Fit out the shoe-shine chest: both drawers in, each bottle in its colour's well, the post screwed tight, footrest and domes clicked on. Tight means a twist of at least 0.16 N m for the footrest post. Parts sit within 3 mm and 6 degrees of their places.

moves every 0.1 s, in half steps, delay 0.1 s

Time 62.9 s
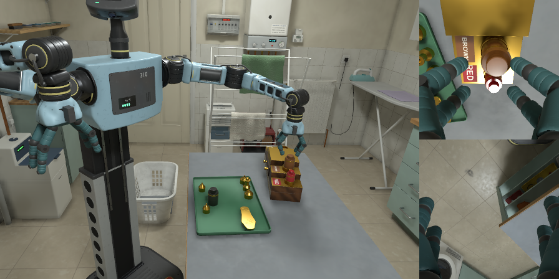C524 R421580399500600500561500579111t519434631i519566631m481566631r481434631e347537418 L582630518501600500599499489043t519529631i519470631m481470631r481529631e529569575

L369524454501498502500
L366534453
L366540451e498508505
L366542451
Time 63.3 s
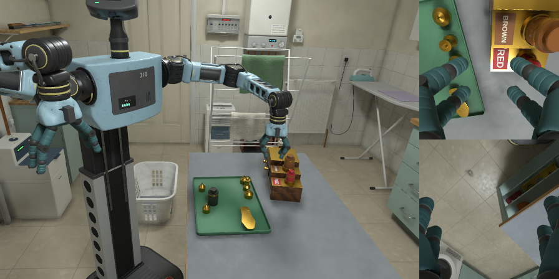C524 R421580399500600500561500579111t519434631i519566631m481566631r481434631e348537418 L563633510501600501600499490043t519529631i519470631m481470631r481529631e528570578

L366544451
L366546451
L366548453
L368548452
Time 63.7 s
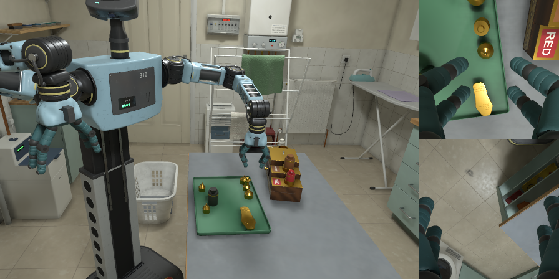C524 R421580399500600500561500579111t519434631i519566631m481566631r481434631e348537418 L542640502501600501600499490043t519529631i519470631m481470631r481529631e528573576

L368548452
L371550453
L375550453
L394548463498498501500
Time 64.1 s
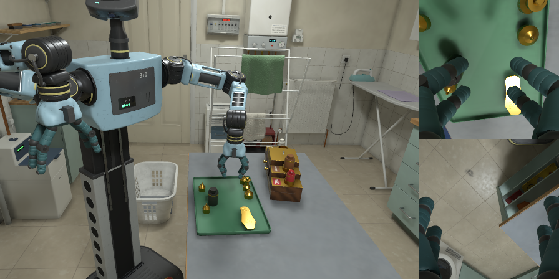C524 R421581399500600500561500579111t519434631i519566631m481566631r481434631e348537418 L522648494501600501600499490043t519529631i519470631m481470631r481529631e529578567

L417542471
L448528484
L474516493
hold
